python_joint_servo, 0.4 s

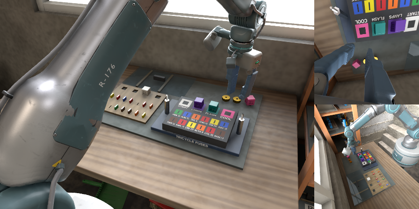R joints 14 47 76 0 58 10, 673 -161 102, -1 1 -100, 41 91 0, 32. Torso joints 144. Base. Camera -29 -254 559, 71 37 -60, 44 -90 -4
arm.servo_j([0.248, 0.814, 1.321, 0.007, 1.010, 0.169])
arm.gripper.move(0.032)
torso.move(0.144)
base.move(0.000, 0.000, 0.000)

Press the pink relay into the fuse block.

arm.servo_j([0.277, 0.916, 1.125, 0.000, 1.109, -0.603])
